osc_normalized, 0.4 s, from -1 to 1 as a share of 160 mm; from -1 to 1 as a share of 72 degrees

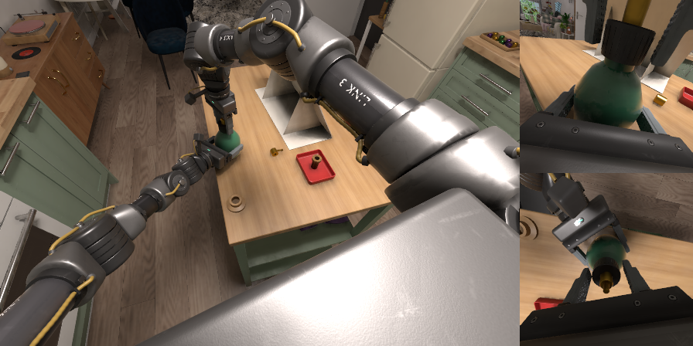R 679 -150 136, 0 0 -100, 97 25 0, 57. L 683 -158 46, 53 -82 -22, -84 -54 0, 92. Base. Head -24 55. Camera 116 -29 651, 53 -24 -82, -41 -91 0

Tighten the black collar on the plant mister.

[-0.003, -0.001, -0.001, -0.001, -0.001, 0.241, -0.03, 0.000, 0.000, 0.000, 0.000, 0.000, 0.000, -0.48, 0.000, 0.000, 0.000, 0.000, 0.000]
